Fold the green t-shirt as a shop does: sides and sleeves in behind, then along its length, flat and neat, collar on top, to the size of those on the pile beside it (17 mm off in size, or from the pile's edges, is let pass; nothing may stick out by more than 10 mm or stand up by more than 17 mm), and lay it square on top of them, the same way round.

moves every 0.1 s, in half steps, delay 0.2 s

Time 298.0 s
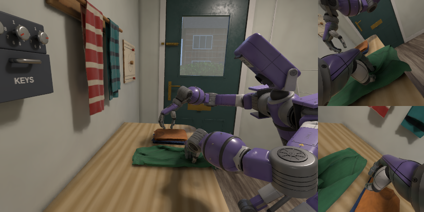C512 R515579482502599490401500486028t515526625i521568625m504568625r487569621e593548540 L544604437503597524502524403009t515463623i521442624m504437624r487441622e581556341

L499502504t501494498i499506499m500501500r500502500
L501500504t501496499i499505499
L500500502t501499500i500504499m500500501r500502500
Lt501501501i500502500r500502500
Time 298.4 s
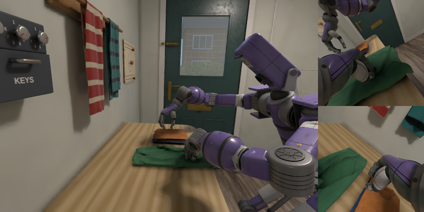C512 R515579483502599490401500486028t515526625i521568625m504568625r487569621e593548540 L544604438503597524502524403000t515457621i521444624m504442623r487443622e581556342

Lt500503502i500501500m500499501
Lt500503502
Lt500503501r500501500
Li500500501m500500501r500502500
Lt500502501i500499501
hold
Lt500502501
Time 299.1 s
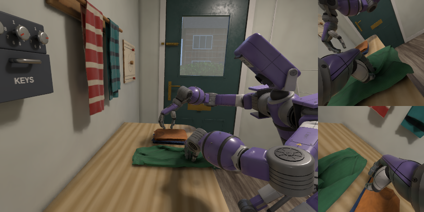C512 R515579483501599490401500486028t515526625i521568625m504568625r487569621e593548540 L544604438503597524502524403004t515462623i521445625m504441625r487447622e581557342

L502500498r500499500
L501502496t500499500m500503500r500496500
L501502494t500496499i500502499m500501499r500501500
Lt501492498i500504499m500502499
Lt501493498i500504499
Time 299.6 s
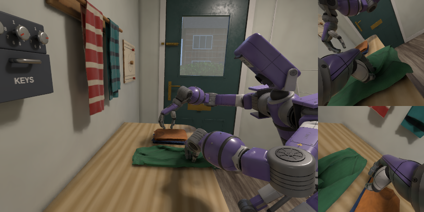C512 R515579483501599490401500486028t515526625i521568625m504568625r487569621e593548540 L544604438503597524502524403004t515463624i521444625m504442625r487445622e581557342

Lt501492497i500505498m500502499
Lt502484493i500510496m500505498
Lt503475488i499516493m501507497
L500500498t503475488
Lt503475488
Lr500501500
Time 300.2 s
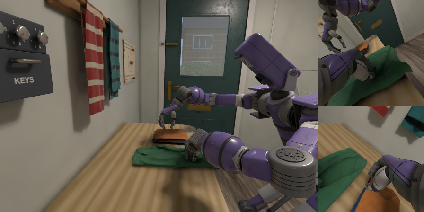C512 R515579483502599490401500486028t515526625i521568625m504568625r487569621e593548540 L544604437503597524502524403000t516459623i521445625m504444624r487448622e581557341

Lt503475488m500507497
hold
Li499517493
Lt503474488
L500498500
L500494500498498500500t503474487r500501500
L500490498498494500500i499518492m500507497
L502484498498490498500
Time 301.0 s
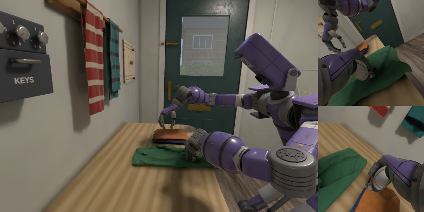C512 R515579483502599490401500486028t515526625i521568625m504568625r487569621e593548540 L544604437503597524502524403000t515458623i520445625m504444624r487449622e581557341

L504480497498486498500
L504476497496484501500
L503474495496480501500e505464485
L503474495496476499500e505462485
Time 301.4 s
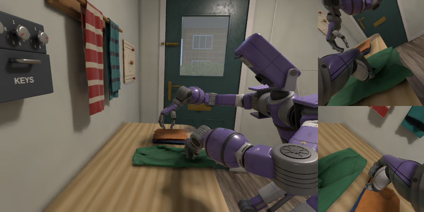C512 R515579483502599490401500486028t515526625i521568625m504568625r487569621e593548540 L544600437501597523510522403000t513458623i516445625m504445624r487450622e582554340

L505476495495474497500e506472489
L505476495495472497500e506478491
L505478495496470499500e505476493
L505482495494472499500
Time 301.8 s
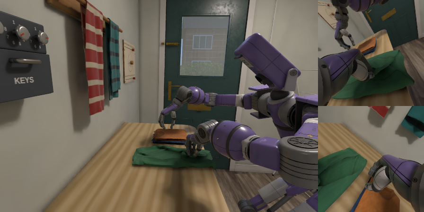C512 R515579483501599490401500486028t515526625i521568625m504568625r487569621e593548540 L545595435498598519527519406000t513458623i516445625m504445624r487450622e583547337

L506484497496474499500
L506488497498478498500
L504492497498484498500
L502496498498490498500
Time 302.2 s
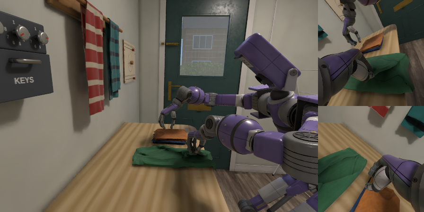C512 R515579483502599490401500486028t515526625i521568625m504568625r487569621e593548540 L546591434496599515546516412000t513458623i516445625m504445624r487450622e584543336

hold
hold
hold
hold
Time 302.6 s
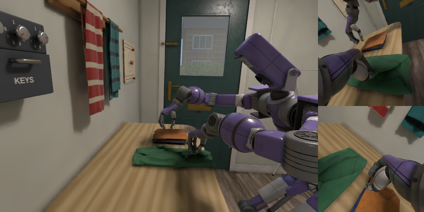C512 R515579483501599490401500486028t515526625i521568625m504568625r487569621e593548540 L546590434495599514551514415000t513458623i516445625m504445624r487450622e584543335

L504498499500498500500
L510496498498496498500
L516492497498492498500
L522488496498490498500
L525486493498486498500
L529484492498486498500
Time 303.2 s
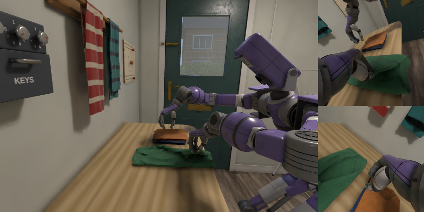C512 R515579483502599490401500486028t515526625i521568625m504568625r487569621e593548540 L548590434496599513554513417000t513458623i516445625m504445624r487450622e584542335

L527486493498486498500
L525488493498488498500
L520490496500492498500
L512494498500496500500
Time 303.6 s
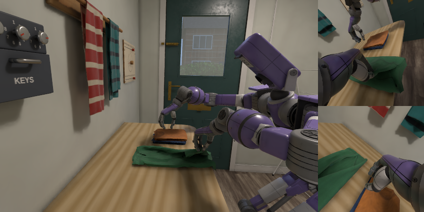C512 R515579483502599490401500486028t515526625i521568625m504568625r487569621e593548540 L554587432496599511562511422000t513458623i516445625m504445624r487450622e586541334

L506498499
hold
hold
hold
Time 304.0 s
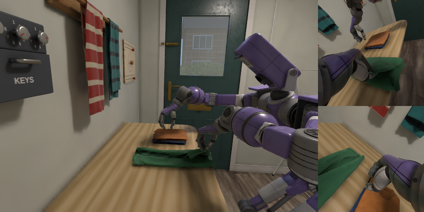C512 R515579483502599490401500486028t515526625i521568625m504568625r487569621e593548540 L557585431495599510565511425000t513458623i516445625m504445624r487450622e586541333

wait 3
R496500499 L498498502500498500500
R489502498 L497498505
R481502497500500502500 L496496511500498498500
R473504497 L495494515500498498500
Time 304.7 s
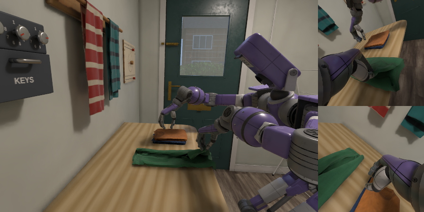C512 R514579482502599490401500486028t515526625i521568625m504568625r487569621e593548540 L557585431495599510565511425000t513458623i516445625m504445624r487450622e586541333

R464506495500500502500 L494492522498496500500
R456506494 L493490526498496500500e475488529
R450506493501500504500 L490488530500494500500e473488532
R448508492e474496468 L490488534500494500500e474490535
